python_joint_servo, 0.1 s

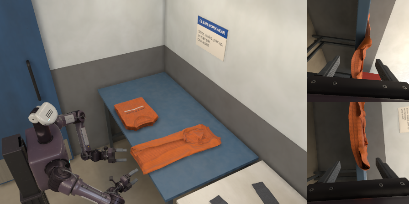R joints 62 37 -137 99 77 -31 -31, 519 -96 791, 93 35 -8, 9 0 100, 87. L joints 61 40 -135 100 76 -29 -32, 515 109 791, 94 -34 -8, 9 0 100, 88. Torso joints 650. Base. Camera 140 -1205 2237, 34 74 -58, 90 -43 -1
right.servo_j([1.083, 0.641, -2.384, 1.728, 1.337, -0.549, -0.541])
right.gripper.move(0.087)
left.servo_j([1.063, 0.691, -2.360, 1.751, 1.323, -0.513, -0.554])
left.gripper.move(0.088)
torso.move(0.650)
base.move(0.000, 0.000, 0.000)

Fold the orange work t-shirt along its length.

right.servo_j([1.082, 0.650, -2.366, 1.726, 1.314, -0.543, -0.532])
left.servo_j([1.061, 0.697, -2.340, 1.747, 1.300, -0.510, -0.546])
